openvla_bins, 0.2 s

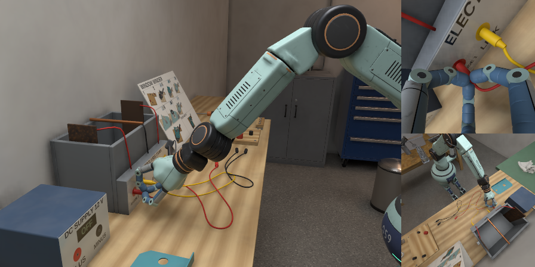R -152 157 857, -70 54 46, 67 72 16, 3, tips 0 -7 130, 10 6 133, -9 6 133. Camera 470, 1 -95 -31

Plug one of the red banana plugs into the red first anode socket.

133 129 127 127 129 125 0 128 128 128 128 128 128 128 128 128
